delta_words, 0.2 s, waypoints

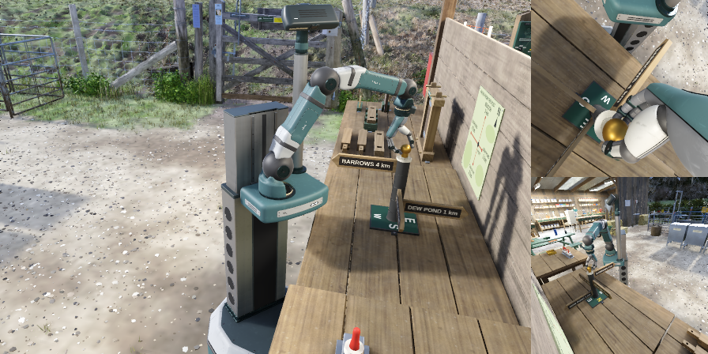R 567 590 1467, 57 80 -18, -76 60 24, 32, tips 15 23 124, 21 70 125, 4 71 125. Base. Camera 931, 0 44 90, 100 -1 0

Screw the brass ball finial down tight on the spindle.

R left 2 away 2 cw 30 close 15t502517496i499491498m500495499 B500500500
